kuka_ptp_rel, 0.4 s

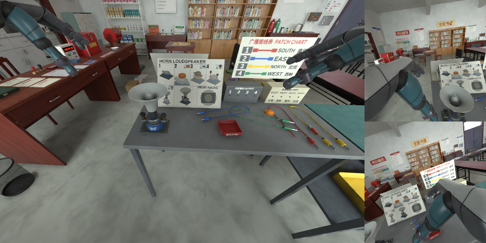R joints 76 61 -4 140 65 -82 94, 609 -224 1167, 38 69 -62, 91 -40 11, 85, tips 21 -14 152, 22 129 153, 9 55 93. L joints 67 68 14 134 69 -90 64, 598 371 1187, 42 -36 -84, -89 -33 -31, 119, tips 21 14 152, 30 -130 154, 6 -130 154. Torso joints 316. Base. Camera 252 12 1273, 74 11 -66, 14 -99 0

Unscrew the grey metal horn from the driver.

R: PTP_REL {A1 0.06, A2 -0.01, A3 -0.04, A4 -0.01, A5 0.00, A6 -0.02, A7 0.01}
R: GRIP(85.6)
L: PTP_REL {A1 10.39, A2 1.07, A3 -14.88, A4 -0.79, A5 -4.18, A6 1.73, A7 -4.40}
